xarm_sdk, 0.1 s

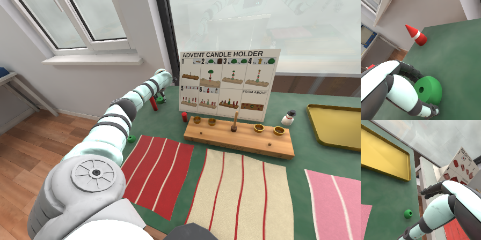R 610 -400 162, 0 0 -100, 97 -26 0, 81, tips 13 -10 103, 18 89 104, 3 90 105. L 555 659 13, 0 0 -100, 6 -100 0, 57, tips 13 -5 104, 18 -74 106, 3 -74 105. Base. Head 42 36. Camera 184 59 510, 44 54 -72, 65 -74 -16
right.set_servo_cartesian([610.5, -400.0, 161.6, 179.8, 0.1, 74.9])
right.set_gripper_position(850)
right.move_thumb(12.6, -10.4, 103.3)
right.move_index(17.8, 89.0, 104.3)
right.move_middle(3.4, 89.6, 105.3)
left.set_servo_cartesian([554.8, 659.2, 13.1, 179.9, 0.1, 3.6])
left.set_gripper_position(596)
left.move_thumb(12.7, -4.7, 104.4)
left.move_index(18.0, -73.7, 105.7)
left.move_middle(3.4, -74.1, 105.3)
base.move(0.0, 0.0, 0.0)
head.move(42.0, 36.1)

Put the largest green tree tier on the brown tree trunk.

right.set_servo_cartesian([610.5, -399.9, 161.6, 179.9, 0.1, 74.9])
right.move_thumb(12.6, -10.3, 103.3)
left.set_gripper_position(406)
left.move_thumb(13.7, -20.7, 103.4)
left.move_index(17.0, -64.7, 104.6)
left.move_middle(3.4, -69.1, 104.3)
base.move(0.1, 0.0, 0.0)
